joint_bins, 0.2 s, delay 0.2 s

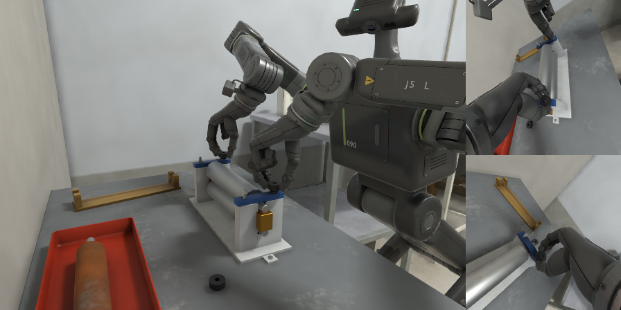R joints 139 20 -116 111 -82 99 -39, 454 -127 134, 1 -1 -100, 48 -88 1, 21, tips 14 28 124, 23 64 125, 7 63 126, -10 43 56, -22 42 51. L joints 122 54 -97 117 105 -57 1, 447 118 134, 0 0 -100, -47 88 0, 20, tips 15 -30 125, 23 -65 125, 6 -65 125, -10 -43 56, -22 -42 51. Torso joints 177. Base. Camera 738 584 340, -39 -88 -27, -92 40 0

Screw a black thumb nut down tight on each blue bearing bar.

128 128 128 128 128 128 128 14 129 128 128 128 128 128 128 128 128 128 128 128 128 128 128 127 128 130 128 127 127 129 14 128 128 128 128 128 128 128 128 128 128 128 128 128 128 128 128 128 128 128
